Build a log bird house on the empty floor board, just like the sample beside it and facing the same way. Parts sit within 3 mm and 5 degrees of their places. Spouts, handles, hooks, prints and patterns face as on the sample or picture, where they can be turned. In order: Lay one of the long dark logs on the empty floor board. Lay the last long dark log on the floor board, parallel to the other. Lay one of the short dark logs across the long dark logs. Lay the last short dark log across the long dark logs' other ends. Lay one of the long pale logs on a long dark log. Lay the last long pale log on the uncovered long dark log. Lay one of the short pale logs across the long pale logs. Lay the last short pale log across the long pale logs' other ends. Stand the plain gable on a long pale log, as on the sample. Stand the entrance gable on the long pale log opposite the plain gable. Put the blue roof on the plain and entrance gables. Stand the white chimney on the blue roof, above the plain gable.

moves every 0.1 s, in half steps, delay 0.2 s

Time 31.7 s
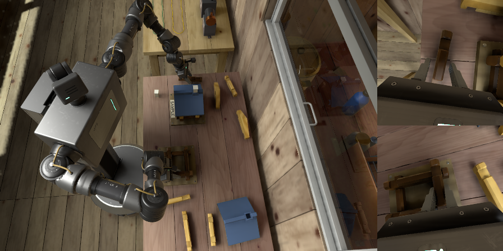C564 R491846351559581504507500400022e470758298 L507854507542591497493500400047e441754545

hold
R500502500500500500525 L500500500500500500460
L500500500500500500460
L500500500500500500460
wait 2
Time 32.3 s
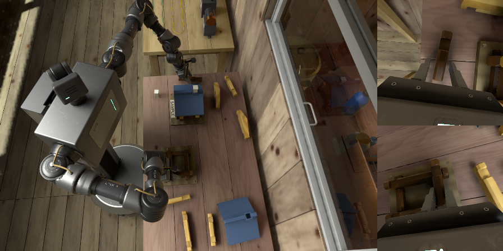C564 R491847351559581504507500400038e470759297 L507854507542591497492500400047e441754545

hold
L500498500500500500460
L500500500500500500470
hold
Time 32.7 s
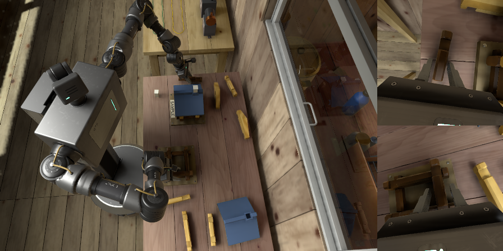C564 R491847351559581504507500400047e470759298 L507854507542591497493500400023e441754545

hold
R499492498 L500492500
R497480499 L504476499
R493458494 L511450494
